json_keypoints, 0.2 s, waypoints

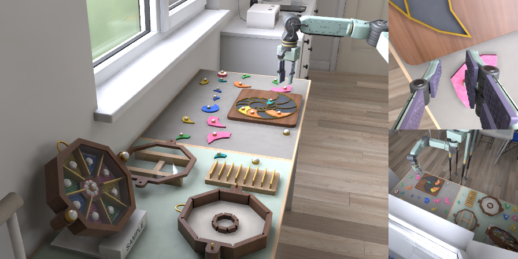R 722 -209 78, 0 1 -100, 98 -21 -1, 30. Base. Camera 294 1614 756, 39 -80 -45, -90 -43 0
{"arm": {"points": [722.0, -210.1, 197.6, 697.4, -203.6, 77.7, 746.0, -213.9, 77.4]}, "base": [0.0, 0.0, 0.000]}

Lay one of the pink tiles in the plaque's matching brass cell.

{"arm": {"points": [730.2, -250.9, 182.5, 705.1, -248.5, 62.6, 754.6, -253.0, 62.5]}}
